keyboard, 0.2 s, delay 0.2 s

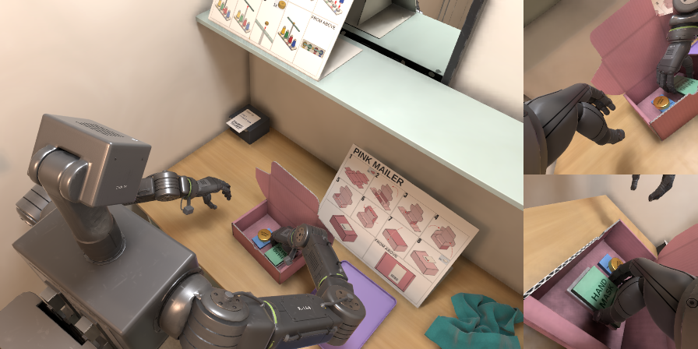R 60 1174 676, 0 100 0, -65 0 76, 51, tips 12 5 105, 18 69 105, 3 68 105, -11 68 102, -23 65 92. L -126 1054 775, 30 95 5, -78 27 -56, 36, tips 12 -15 105, 18 -63 105, 3 -64 105, -10 -64 102, -23 -66 91. Base. Camera 2052, 0 77 64, 100 0 0

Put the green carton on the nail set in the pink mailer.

R> z4 thumb 0 -15 0 index 0 9 1 middle 0 7 1 ring 0 5 0 little 0 4 0 L> x1
